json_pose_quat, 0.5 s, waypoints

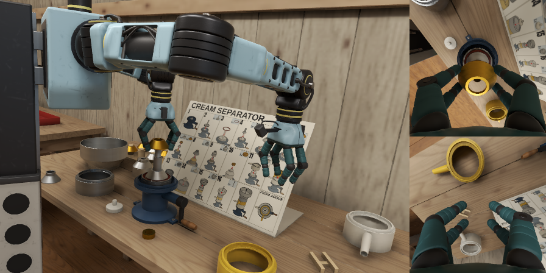R 451 -417 230, 0 1 -100, 0 100 1, 37, tips 19 -26 132, 19 27 131, -19 26 131, -19 -25 131. L 265 -84 224, 0 2 -100, 99 -11 0, 53, tips 19 34 131, 19 -35 131, -19 -36 131, -19 34 131. Base. Camera -76 -939 473, 49 84 -22, 87 -49 9
{"right": {"position": [0.451, -0.417, 0.230], "rotation": [0.000, -0.001, 1.000, 0.003], "gripper": 0.037, "thumb": [0.019, -0.026, 0.132], "index": [0.019, 0.027, 0.131], "middle": [-0.019, 0.026, 0.131], "ring": [-0.019, -0.025, 0.131]}, "left": {"position": [0.265, -0.084, 0.224], "rotation": [0.006, -0.743, -0.669, -0.006], "gripper": 0.053, "thumb": [0.019, 0.034, 0.131], "index": [0.019, -0.035, 0.131], "middle": [-0.019, -0.036, 0.131], "ring": [-0.019, 0.034, 0.131]}, "base": [0.000, 0.000, 0.000]}

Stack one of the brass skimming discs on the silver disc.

{"right": {"position": [0.452, -0.415, 0.230], "rotation": [0.002, -0.001, 1.000, 0.001], "index": [0.019, 0.026, 0.131], "middle": [-0.019, 0.025, 0.131], "ring": [-0.019, -0.026, 0.131]}, "left": {"position": [0.263, -0.091, 0.180], "rotation": [0.000, -0.745, -0.667, -0.002], "gripper": 0.038, "thumb": [0.018, 0.023, 0.129], "index": [0.019, -0.018, 0.128], "middle": [-0.019, -0.019, 0.128], "ring": [-0.019, 0.018, 0.128]}, "base": [0.001, 0.001, -0.002]}
